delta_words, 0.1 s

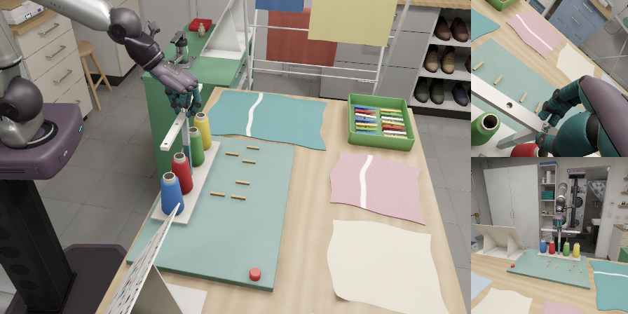R -123 510 827, 0 100 1, 98 0 -18, 13, tips 15 32 125, 24 59 125, 6 59 125, -10 42 56, -22 41 51. Base. Camera 1637, 1 62 78, 100 -1 0

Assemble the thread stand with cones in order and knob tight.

R right 0 open 2t500498500i500502500m500502500r500500500l501499501 B500500500
